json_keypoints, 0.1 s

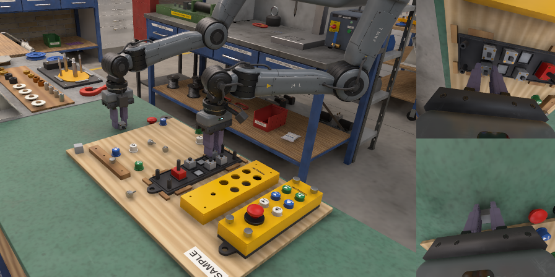R 560 -327 15, 0 0 -100, -100 -4 0, 23. L 430 40 52, 0 0 -100, 99 10 0, 23. Base. Camera 986 750 565, -53 -71 -47, -81 58 5
{"right": {"points": [559.2, -327.4, 135.4, 581.2, -326.3, 15.5, 538.2, -328.1, 15.3]}, "left": {"points": [429.9, 39.3, 172.2, 451.5, 41.8, 52.2, 408.9, 37.4, 52.1]}, "base": [0.0, 0.0, 0.000]}

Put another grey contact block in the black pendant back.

{"right": {"points": [558.9, -327.6, 135.2, 569.7, -327.0, 15.2, 548.9, -327.9, 15.1]}, "left": {"points": [428.8, 39.3, 162.2, 439.1, 40.7, 42.2, 419.3, 38.6, 42.2]}, "base": [0.0, 0.1, 0.000]}
